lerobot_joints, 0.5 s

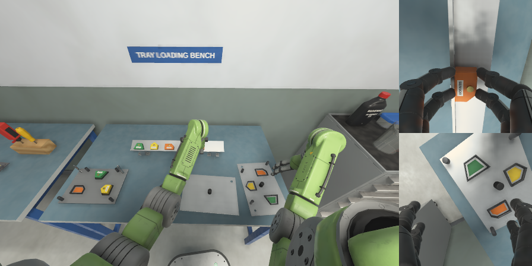R joints 42 -21 85 53 110 159 13, 376 -461 138, 0 0 -100, 57 82 0, 126, tips 18 -74 147, 18 74 147, -18 74 147, -18 -74 147. L joints -28 24 29 57 138 107 -15, 640 -68 98, 38 -6 -92, 91 -12 39, 29, tips 18 23 146, 18 -22 146, -18 -22 146, -18 23 146. Torso joints 747. Base. Camera 114 -11 746, 70 -8 -71, -12 -99 0
{"right_j1.pos": 41.9, "right_j2.pos": -21.5, "right_j3.pos": 85.3, "right_j4.pos": 53.1, "right_j5.pos": 110.1, "right_j6.pos": 159.4, "right_j7.pos": 13.1, "right_grip.pos": 100, "right_thumb_x.pos": 18.4, "right_thumb_y.pos": -73.9, "right_thumb_z.pos": 146.7, "right_index_x.pos": 18.4, "right_index_y.pos": 73.7, "right_index_z.pos": 146.7, "right_middle_x.pos": -18.4, "right_middle_y.pos": 73.7, "right_middle_z.pos": 146.7, "right_ring_x.pos": -18.4, "right_ring_y.pos": -73.7, "right_ring_z.pos": 146.7, "left_j1.pos": -28.5, "left_j2.pos": 24.2, "left_j3.pos": 29.5, "left_j4.pos": 56.6, "left_j5.pos": 138.0, "left_j6.pos": 107.4, "left_j7.pos": -14.9, "left_grip.pos": 23, "left_thumb_x.pos": 18.4, "left_thumb_y.pos": 22.6, "left_thumb_z.pos": 145.9, "left_index_x.pos": 18.4, "left_index_y.pos": -22.0, "left_index_z.pos": 145.8, "left_middle_x.pos": -18.4, "left_middle_y.pos": -22.0, "left_middle_z.pos": 145.6, "left_ring_x.pos": -18.4, "left_ring_y.pos": 22.5, "left_ring_z.pos": 145.6, "t1.pos": 747.0, "forward.pos": 0.0, "left.pos": 0.0, "turn_left.pos": 0.0}

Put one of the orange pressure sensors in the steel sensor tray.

{"right_j1.pos": 41.8, "right_j2.pos": -21.6, "right_j3.pos": 85.4, "right_j4.pos": 53.1, "right_j5.pos": 110.0, "right_j6.pos": 159.4, "right_j7.pos": 13.1, "right_grip.pos": 100, "right_thumb_x.pos": 18.4, "right_thumb_y.pos": -73.8, "right_thumb_z.pos": 146.7, "right_index_x.pos": 18.4, "right_index_y.pos": 73.6, "right_index_z.pos": 146.7, "right_middle_x.pos": -18.4, "right_middle_y.pos": 73.6, "right_middle_z.pos": 146.7, "right_ring_x.pos": -18.4, "right_ring_y.pos": -73.6, "right_ring_z.pos": 146.7, "left_j1.pos": -20.7, "left_j2.pos": 14.1, "left_j3.pos": 41.4, "left_j4.pos": 63.8, "left_j5.pos": 133.3, "left_j6.pos": 122.5, "left_j7.pos": -31.0, "left_grip.pos": 11, "left_thumb_x.pos": 18.4, "left_thumb_y.pos": 9.4, "left_thumb_z.pos": 141.4, "left_index_x.pos": 18.4, "left_index_y.pos": -3.8, "left_index_z.pos": 139.7, "left_middle_x.pos": -18.4, "left_middle_y.pos": -3.8, "left_middle_z.pos": 139.6, "left_ring_x.pos": -18.4, "left_ring_y.pos": 4.0, "left_ring_z.pos": 139.5, "t1.pos": 747.1, "forward.pos": -0.1, "left.pos": 0.2, "turn_left.pos": 0.0}
